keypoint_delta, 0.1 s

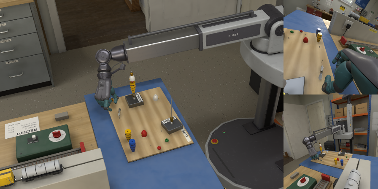R -199 1085 1250, 27 96 -9, -32 0 -95, 22, tips 17 19 106, 16 77 105, 6 36 87, -9 31 78, -18 32 70. Base. Camera 1126, -4 63 77, 100 7 0

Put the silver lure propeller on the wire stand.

R497507504501500505499500496t500500500i500499500m500500499r500500499l500500500 B500500500
